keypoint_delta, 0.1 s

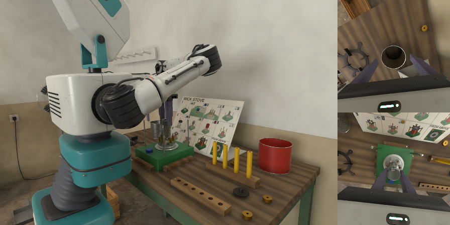R -20 221 922, 0 100 0, 64 0 -77, 43. L -82 272 1268, 0 100 0, 91 0 42, 118. Base. Camera 398, -1 18 98, 100 3 0

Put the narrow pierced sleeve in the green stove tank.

R500520500506500492494500508 L500500500 B500500500
